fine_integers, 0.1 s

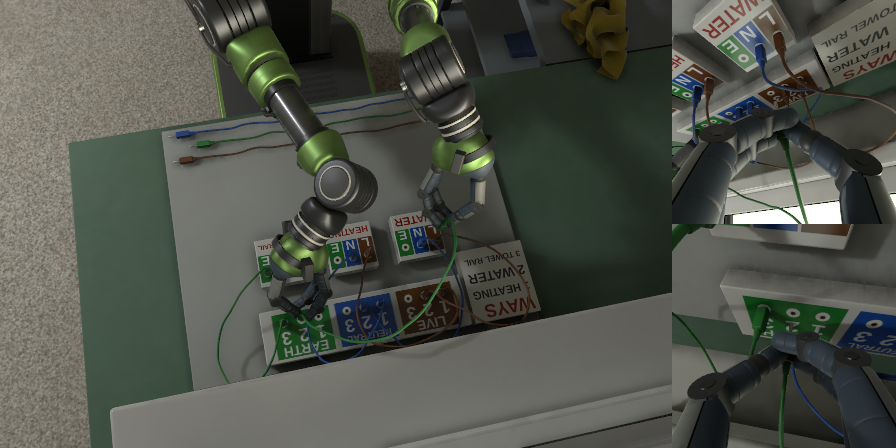R 778 -114 90, 59 -13 -79, -8 97 -22, 0, tips 0 -6 143, 12 -1 142, -12 13 148. L 689 141 163, 58 -19 -79, 55 81 21, 0, tips 0 8 145, 12 3 142, -12 -11 146. Base. Camera 899 -114 992, -27 9 -96, 20 98 4
77808,-11433,8965,-1894,24985,-2472,0,0,-559,14350,1151,-76,14233,-1152,1322,14761,68852,14126,16330,8122,23446,94,0,0,815,14458,1152,258,14185,-1152,-1079,14602,0,0,0

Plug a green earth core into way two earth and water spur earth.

77777,-11451,8457,-1896,24988,-2461,0,0,861,13608,1152,-571,13984,-1152,-459,14029,68859,14150,16345,8123,23442,91,0,0,-272,14001,1152,526,14011,-1151,1065,13507,-10,-1,-2
